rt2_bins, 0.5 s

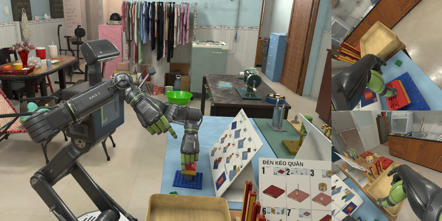R 526 -295 352, 50 41 -76, 64 -77 0, 54, tips 15 0 124, 14 94 125, 7 43 74, -10 40 66, -21 39 60. L 523 -91 105, 0 1 -100, -24 97 1, 55, tips 16 2 124, 15 -94 126, 6 -44 74, -10 -40 66, -21 -39 60. Base. Camera 850 -1145 739, -35 88 -33, 92 38 3

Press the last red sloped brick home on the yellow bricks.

0 128 128 128 128 128 128 113 128 128 128 128 128 128 128 128 128 128 128 128 128 128 128 129 127 119 128 128 128 141 127 127 129 128 128 128 128 128 128 128 128 128 128 128 128 128 128 128
